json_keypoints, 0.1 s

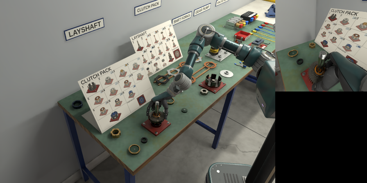R 606 40 72, 8 47 -88, 99 -17 0, 56, tips 15 -1 124, 14 94 125, 6 45 63, -10 43 56, -22 41 51. Base. Camera 610 920 930, 8 -78 -62, -100 -10 -1
{"arm": {"points": [595.5, -16.3, 177.2, 568.3, 46.4, 71.6, 642.9, 33.5, 71.8], "thumb": [14.7, -1.3, 124.4], "index": [14.3, 94.0, 125.2], "middle": [6.3, 44.7, 63.0], "ring": [-10.0, 43.2, 55.7], "little": [-21.9, 41.5, 50.8]}, "base": [0.0, 0.0, 0.000]}

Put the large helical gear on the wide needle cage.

{"arm": {"points": [595.4, -16.7, 177.1, 565.7, 46.4, 71.5, 644.8, 32.7, 71.6], "thumb": [14.6, -4.8, 124.1], "index": [14.1, 97.9, 125.0], "middle": [6.3, 44.9, 63.5], "ring": [-10.1, 43.4, 55.6], "little": [-21.2, 40.6, 51.2]}, "base": [0.1, 0.2, 0.000]}
